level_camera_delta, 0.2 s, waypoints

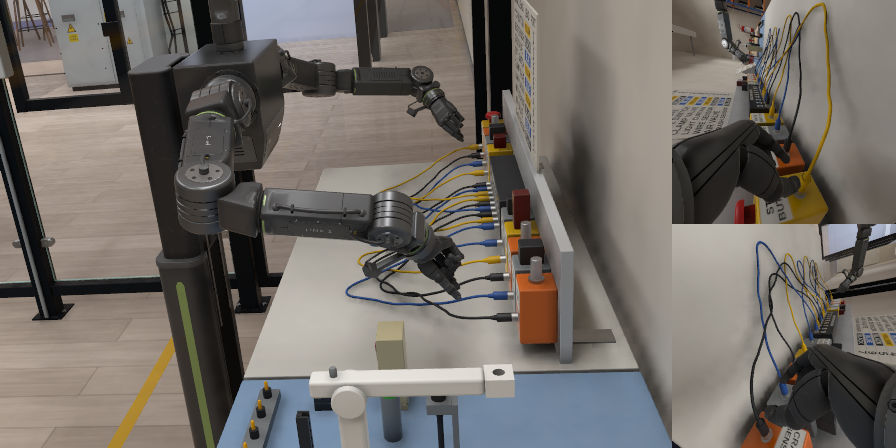R 138 615 1178, 57 80 -17, 11 13 99, 19, tips 13 17 105, 13 62 105, 6 36 61, -8 35 53, -18 33 49. L 281 631 2103, 64 76 -11, 12 4 99, 10, tips 13 -23 104, 13 -55 105, 5 -37 63, -8 -33 56, -18 -32 50. Base. Camera 721, -4 38 93, 100 10 0

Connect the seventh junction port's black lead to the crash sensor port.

R446470535512500515499t500501500i500499500m500500500r500500500l501500500 L508505500501499500501t500501500i500499500m500500499r500500500l500500500 B500500500
